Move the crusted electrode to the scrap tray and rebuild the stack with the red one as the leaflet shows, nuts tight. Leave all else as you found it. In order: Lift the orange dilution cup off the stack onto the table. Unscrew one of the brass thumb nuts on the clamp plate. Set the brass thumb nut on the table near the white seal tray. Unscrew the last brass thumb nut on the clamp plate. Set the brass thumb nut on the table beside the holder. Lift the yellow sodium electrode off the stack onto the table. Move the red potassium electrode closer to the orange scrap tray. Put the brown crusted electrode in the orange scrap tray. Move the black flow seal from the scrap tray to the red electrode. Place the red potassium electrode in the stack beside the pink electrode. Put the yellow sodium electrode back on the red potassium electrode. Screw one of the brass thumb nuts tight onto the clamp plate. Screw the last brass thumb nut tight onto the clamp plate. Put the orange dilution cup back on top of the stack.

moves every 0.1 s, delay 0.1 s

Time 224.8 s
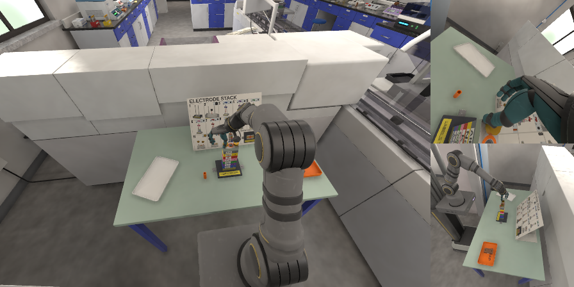C547 R503637378500600500408500538037t522512605i520561605m506562605e530555302 E492548

R511500513t494508499
R516501507t492503500e500503505
R517501501t491499500
R515501494t491494501
R512501489t493490502
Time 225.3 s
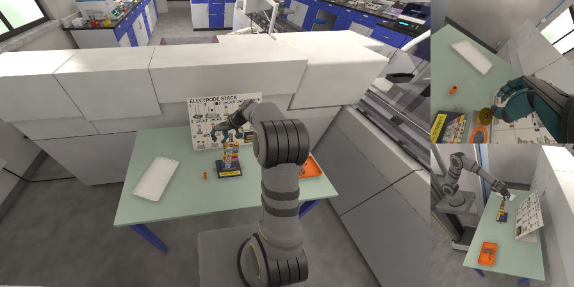C547 R507637381500600500408500538020t514528602i520561605m506562605e531556304 E492548

R506501485t497487502
R500500483t501486502
R493500485t505487502
R488500487t509492502
R491500491t511498501
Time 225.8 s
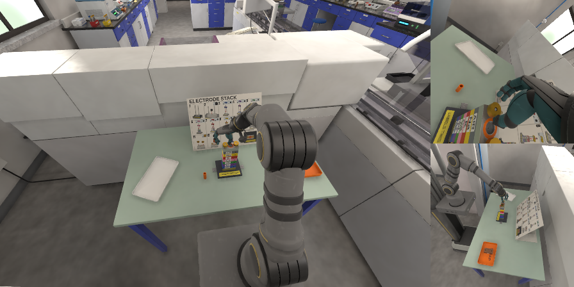C547 R509637377500600500408500538036t503513604i520561605m506562605e531554300 E492548

R499500494t511504501
R510499500t508507500
R519498505500496500500t501506500
R516498507500477500500t498505499
R509499504500458500500
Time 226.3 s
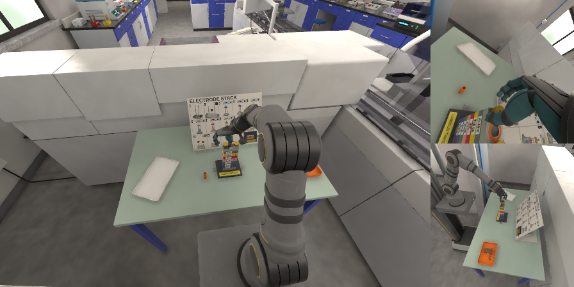C547 R510637375500600500407500537036t516513605i520561605m506562605e532553299 E492548

R503500502500461500500t498502500
Rt499501500
hold
hold
hold
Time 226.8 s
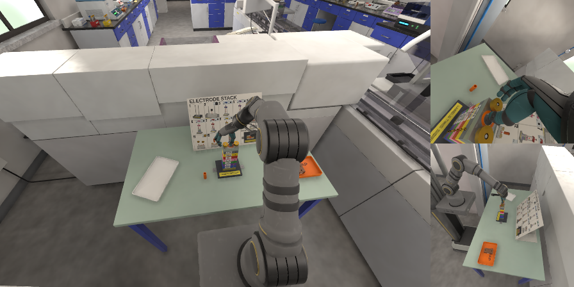C547 R512637376500600500400500498032t513517604i520561605m506562605e533559308 E492548

Rt500503500i500499500m500498500
R500500500499502500500t500505500i500496500m500496500
R500500499499505500500
R501500499499513501500t500504500m500496500
R501500499500522501500t500502500i500496500m500496500
R500499500500536500500t500499500m500496501
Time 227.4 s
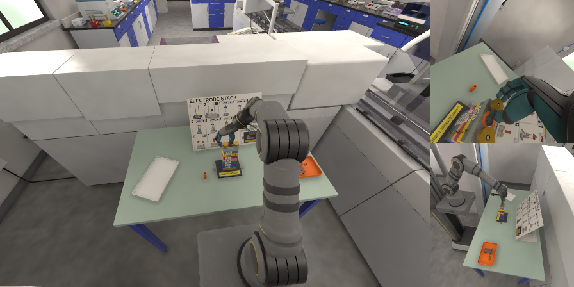C547 R512637376500600499400500504024t513521605i520558605m505558605e533558307 E492548

R500499500500547500500i500497501m500496501
R500499500500554500500t500503499i500501500m500500499
R501500500500557500500t500510498i499499499m500498498
R501500500500556499500t501515496i499496498m500496497
R500500500500554499500t502514496i499495498m499494498
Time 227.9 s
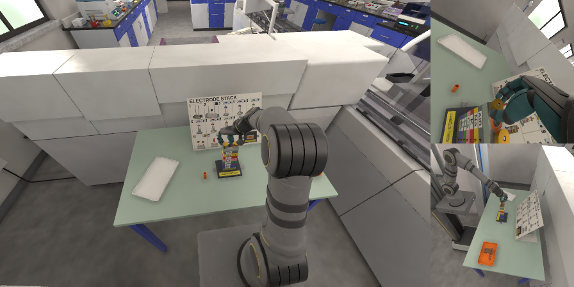C547 R512637376499600499430500571019t512523604i520555605m506555605e531550292 E492548

R500499500501549499500t503513497i499495499m499493498
R499500501501544500500i499494499
R499500501501540500500
R499500501501541500500
R500500501500543499500
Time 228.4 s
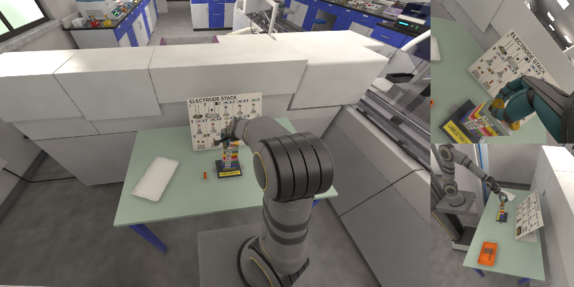C547 R512637376499600499491501600017t511525604i520554605m505555605e522548284 E492548

R501499502500547499500
R501499502501551498500
R501499501501555498500
R501499501501558498500
R501499501500558499500t504511497i499496499m500494498
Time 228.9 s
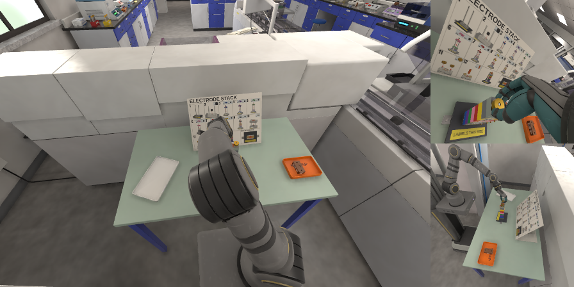C547 R512637376499600500560501580017t511524604i520554605m505555605e496560282 E492548

R501499501500558499500t504508498i500498499m500495498
R501500500500558500500
R501500500500558500500t504509498
R501500499500558500500t504508498
R501500499499558500500
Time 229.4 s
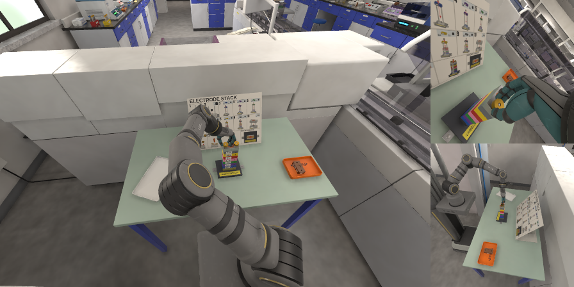C547 R512637376500600501599500514018t512525604i520554604m506556605e486575292 E492548

R501500499499558500500
R501500499499558500500t503509497i499496499m499492497
R502500499499550500500t504510497i498495499
R502500499499533500500t504511497i498494499m500491497
hold
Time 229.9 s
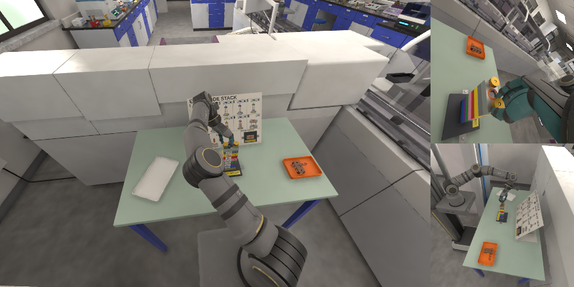C547 R512637376501600500573499431017t512525604i520554605m505555605e496589315 E492548

Rm500493497
R500500499t504513496
hold
Rt503508498i499497499m500496499
Rt501501500i500499500m500499500
Rt500499500i500501500m500501500
Rt500498500i500502500m500502500
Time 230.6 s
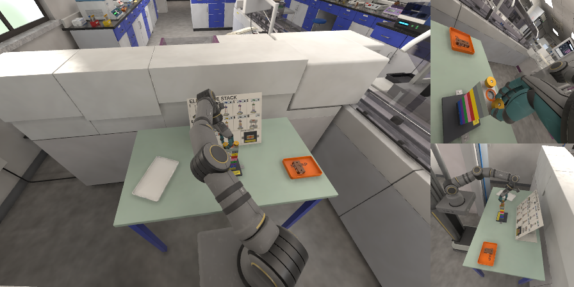C547 R512637376501600500567499426018t512523604i521554605m505555605e497589316 E492548

Rt500498500i500502500m500502500
Rt500498500i500502500m500503500
Rt500497500i500504500m500503500
R501499500i500503500
Rt501498500i499503500
Rt501498500m500501500
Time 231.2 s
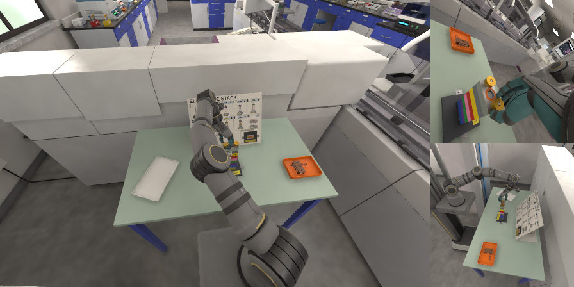C547 R512637376501600500567499426027t512519604i521559605m505560605e497589316 E492548

R501495500
R500484500500499501500
R495477497500493501500
R482479489500480500500
R468492481500464500500e464483454
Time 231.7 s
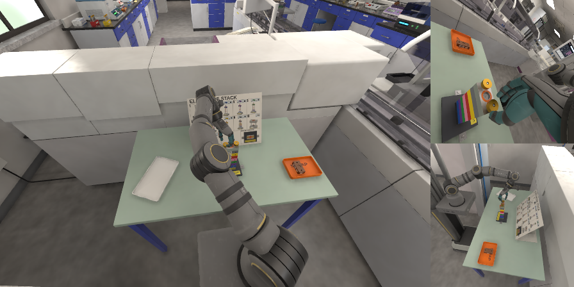C547 R511632376500600500570500429029t512518604i520560605m505560605e497587315 E492548

R458510476500448500500
R458526476500438500500
R464537479500432499500
R471545482500431499500
R478550486500430500500
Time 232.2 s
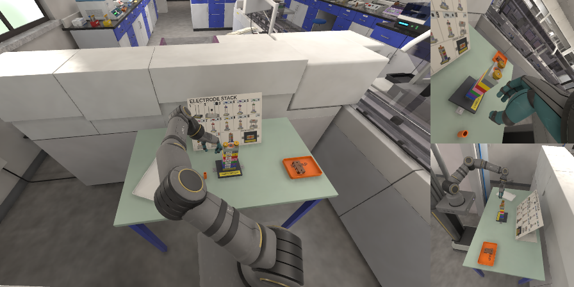C547 R494642366500600500599500512029t512518604i520560605m505560605e481578285 E492548

R483555490500431500500
R487559493501432500500
R491558495501439500500
R495549496501453501500
R498535498500470501500
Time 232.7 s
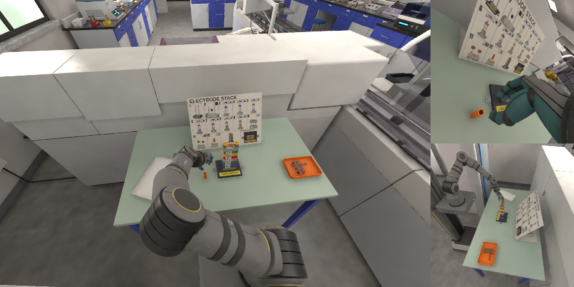C547 R488665363501600500549500587029t512518604i520560605m505560605e483571276 E492548

R500519500500485501500
R500508501500494501500
hold
hold
hold
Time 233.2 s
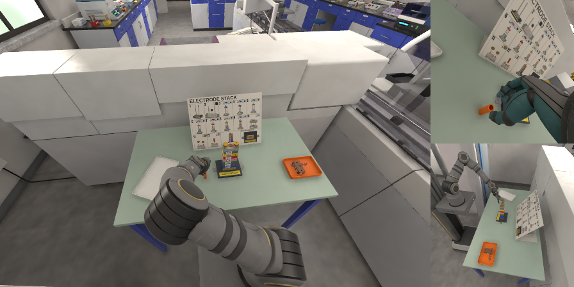C547 R487671363500600500536500593029t512518604i520560605m505560605e484571279 E492548

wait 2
R502512500
R502523501
R502530501500501500500
R501526501
R501516500
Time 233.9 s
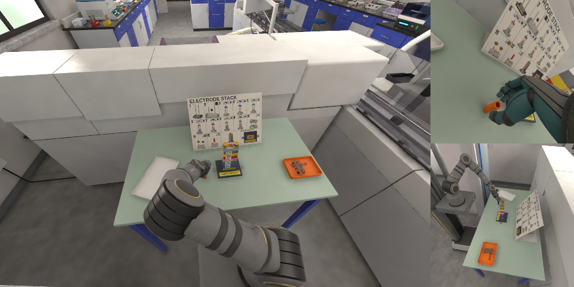C547 R488679363500600500537500593029t512518604i520560605m505560605e481577282 E492548

hold
hold
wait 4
Rt500505500i500496500m501495500
hold
Ri500495500
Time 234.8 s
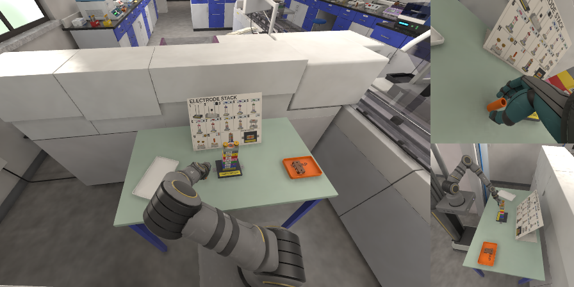C547 R488681363500600500537500593023t513521604i520558605m506557605e480578282 E492548

Rt500504500i500495500m500495500
Rt500503500i500495500m500495500
Rt500503500i500495500m500495500
Rt500503500i500495500m500495500
Rt500504500i500496500
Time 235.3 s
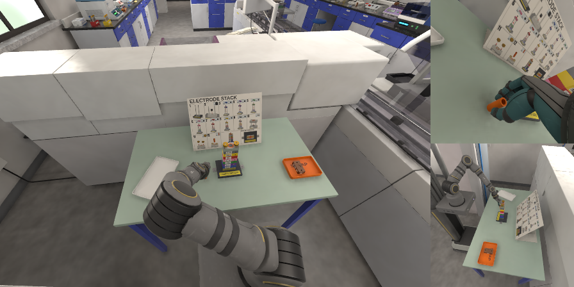C547 R488681363500600500537500593012t513525604i520551605m506550605e480578282 E492548

Rt500499500i500499500m499500500
Rt501505499i500498499m499498499
Rt501511497i499495498m499496498
Rt501513496m500495497
Rt501509497m500496498
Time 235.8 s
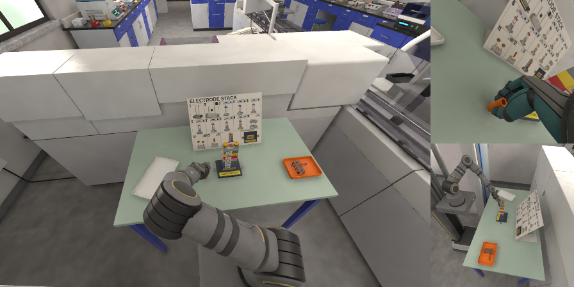C547 R488681363500600500537500593009t513528604i520549605m505549605e480578282 E492548

Rt501509497i499494498m500495498
R501493501499499500500
R501480501
R502461501500496500500
R503442502500492500500t501510497
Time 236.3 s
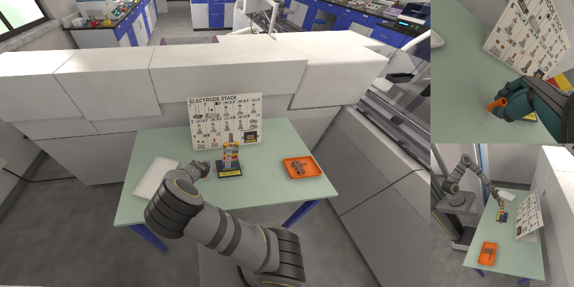C547 R488677363500600500536500593009t513527604i520549605m505548605e481576282 E492548

R507429503500488500500t501511497m500495498
R511423506500485500500t501512497i499493498m500494498
R518424508500483500500t502514495i498492497
R525426511500481500500m500493497
R534431516500481500500
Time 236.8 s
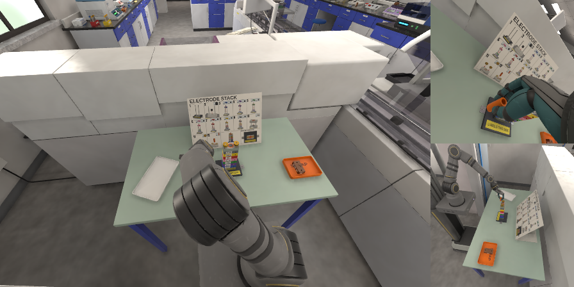C547 R491647365500600500517500599008t513528604i520549605m505548605e499556276 E492548

R544438521499482500500t502513496
R552451525499484499500
R558467528500485500500
R551486524501488500500
R536503517501492500500
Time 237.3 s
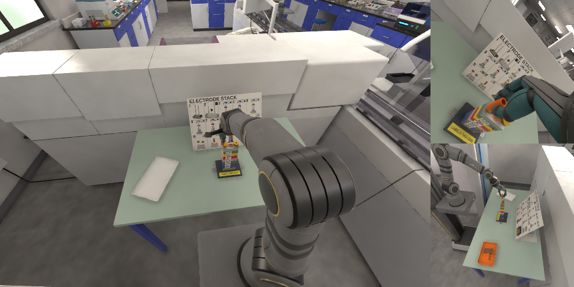C547 R511625374500600499492501600008t513527604i520549605m506548605e527546277 E492548

R519511510
hold
R503504502
hold
hold
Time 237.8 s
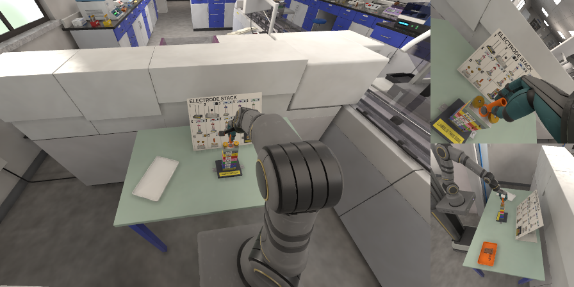C547 R518627377500600500487500599008t513527604i520549605m506548605e527547281 E492548

hold
hold
Rt501514495i499493498m499494497
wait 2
R500501501
R500503501
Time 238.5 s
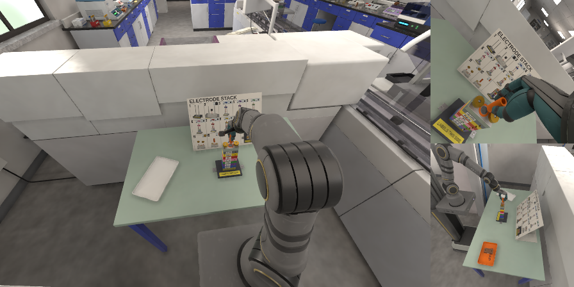C547 R518627377500600500487500599008t513528604i520549605m505548605e527547281 E492548

R500505501
R500506501
R501506501
R501506501
R501506501
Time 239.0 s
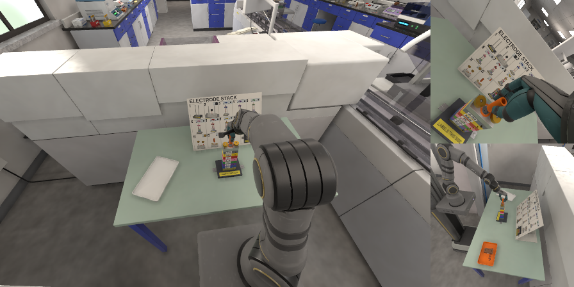C547 R518630377500600500487500599008t513528604i520549606m505548605e526547282 E492548

R501507500
R501507500
R501507500
R500506501
R500506501
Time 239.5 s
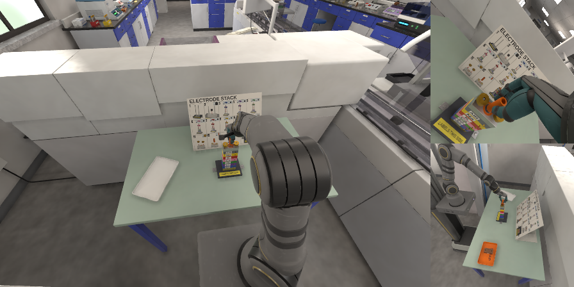C547 R518633377500600500487500599008t513528604i520549606m505548605e525548283 E492548

R500506501
R500506500
R501506500
R501506500
R501506500
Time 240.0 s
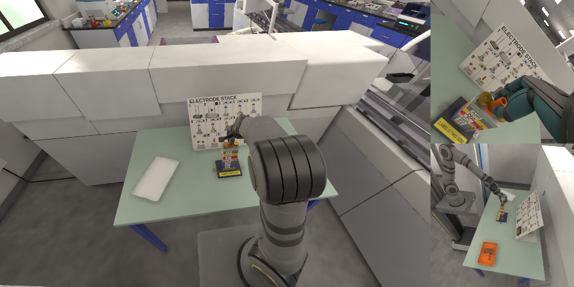C547 R518635378500600500487500599008t513528604i520549605m505548605e524548285 E492548

R500500501
hold
R500499501
hold
R501500500
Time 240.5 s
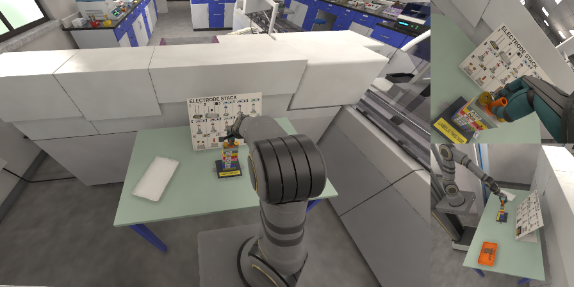C547 R518635378500600500487500599008t513528604i520549605m505548605e524548285 E492548

hold
Rt501510497i499494498m500496498
Rt500503499i500498499m500498499
Rt500499500i500501500m500501500
Rt500499500i500502500m500501500
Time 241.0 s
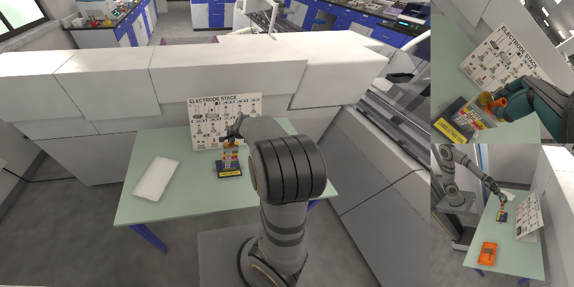C547 R518635377500600500487500599010t513526604i521549605m505548605e524548285 E492548

Rt500499500i500502500m500502500
Rt500498500i500503500m500502500
Rt500495500i500506500m500507500
hold
Rt500498500
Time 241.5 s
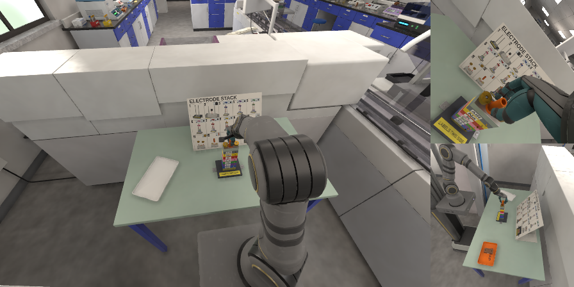C547 R518635377500600500487500599018t513523604i521554605m505553605e524548285 E492548

hold
hold
R500497500i499500500
R500493500
R500486500
R501481501
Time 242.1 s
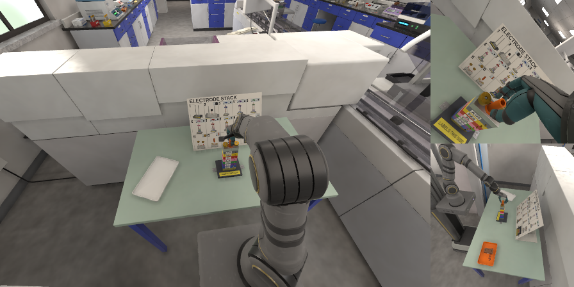C547 R518633377500600500487500599022t513522604i520556605m505556605e525548283 E492548

R500481500
R500484499
R500490499
R500495499
hold
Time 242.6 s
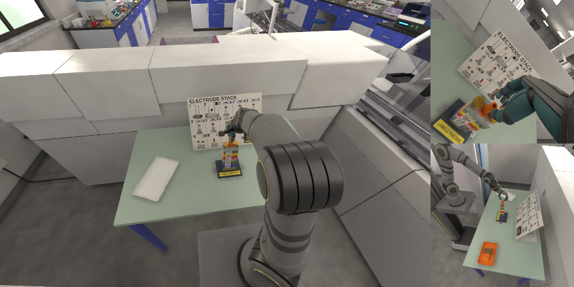C547 R518627377500600500487500599022t513522604i520556605m505556605e527547281 E492548

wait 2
Rt500502500i500497500m500498500
Rt500504500i500495500m500496500
Ri500495500m500496500
Rt500504500i500495500m500496500
Rt500503500i500495500m500496500
